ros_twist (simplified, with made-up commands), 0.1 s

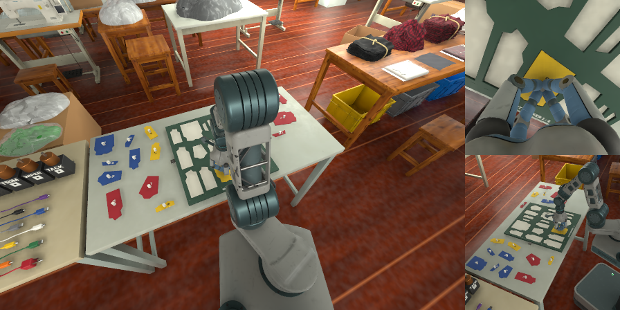R 447 168 32, 0 0 -100, 16 -99 0, 5, tips 0 -12 156, 12 0 157, 0 12 157, -12 0 157. Base. Head -4 54. Camera 13 159 722, 59 -4 -81, -6 -100 0

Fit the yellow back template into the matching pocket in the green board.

twist: {linear: {x: 0.001, y: 0.001, z: -0.006}, angular: {x: 0.00, y: 0.00, z: 0.00}}
gripper: {position: 0.000}
thumb: {thumb_x: 0.000, thumb_y: -0.081, thumb_z: 0.051}
index: {index_x: 0.140, index_y: -0.010, index_z: 0.120}
middle: {middle_x: 0.000, middle_y: 0.138, middle_z: 0.116}
ring: {ring_x: -0.140, ring_y: -0.010, ring_z: 0.110}
cmd_vel: {linear: {x: 0.000, y: 0.000}, angular: {z: 0.00}}
head: {pan: 0.00, tilt: 0.00}
